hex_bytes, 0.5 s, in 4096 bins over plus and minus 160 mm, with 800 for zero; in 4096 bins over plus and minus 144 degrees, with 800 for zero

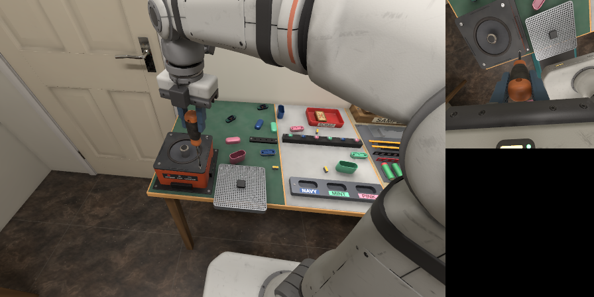R -68 311 358, 0 100 0, 93 0 -36, 31. Base. Head 8 48. Camera 580, 0 74 67, 100 0 0

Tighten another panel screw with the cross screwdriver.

8197DD8028007FBB6DCDB800800800800800
